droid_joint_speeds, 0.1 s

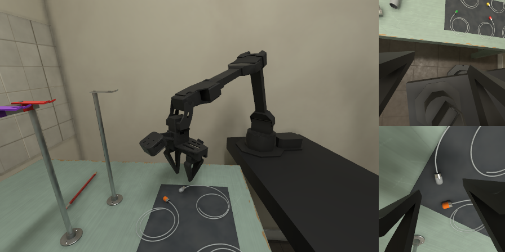R joints 38 26 80 0 72 -1, 438 -176 63, 2 2 -100, -62 78 0, 52. L joints -47 -47 115 31 99 122, 228 498 297, 49 -23 -84, -33 -94 6, 66. Camera 454 237 347, -8 -94 -32, -100 9 -1

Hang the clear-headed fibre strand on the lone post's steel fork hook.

[-0.01, 0.12, -0.11, -0.01, 0.00, 0.10, 0.61, 0.00, 0.00, 0.00, 0.00, 0.00, 0.00, 0.00]
